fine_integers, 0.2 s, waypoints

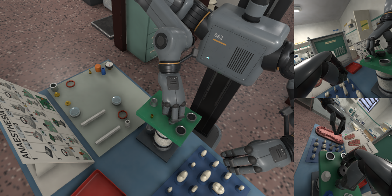R 500 -30 230, 0 -1 -100, 66 75 -1, 47, tips 17 15 124, 26 78 124, 6 78 125, -13 40 66. L 529 177 236, 23 -53 -82, -84 32 -44, 0, tips 16 -38 123, 24 -49 124, 6 -50 124, -13 -51 121. Base. Camera 849 101 723, -53 -35 -77, -62 78 7
49999,-3009,22968,11107,29377,-190,4695,1725,1472,12374,2639,7797,12417,560,7839,12462,-1311,4024,6646,52913,17692,23579,15404,-24749,9082,0,1568,-3814,12317,2364,-4899,12435,560,-5006,12400,-1296,-5148,12104,0,0,0

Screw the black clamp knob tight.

50136,-3064,23055,5438,30961,-73,4711,1724,1463,12375,2610,7794,12418,560,7845,12458,-1324,4054,6645,52939,17722,23530,15404,-24743,9078,0,1584,-4116,12241,2363,-5188,12432,560,-4992,12333,-1347,-5212,12105,-2,-5,-2
